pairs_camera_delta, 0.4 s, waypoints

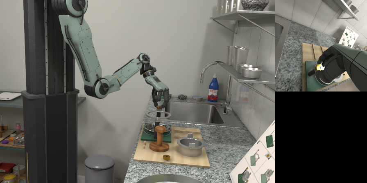R 119 73 1600, -4 97 23, 74 19 -65, 23, tips 20 35 149, 31 76 150, 8 78 149, -13 52 67. Base. Camera 1466, 5 -97 -22

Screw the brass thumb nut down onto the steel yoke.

position x=-1 y=+2 z=-1 rotation rx=-0.4 ry=+3.3 rz=+1.2 grip=-16 thumb thumb_x=+1 thumb_y=+12 thumb_z=-3 index index_x=-1 index_y=-5 index_z=-1 middle middle_x=+0 middle_y=-5 middle_z=-1 ring ring_x=+0 ring_y=+0 ring_z=+1 | base forward=+1 left=+0 turn_left=+0.0
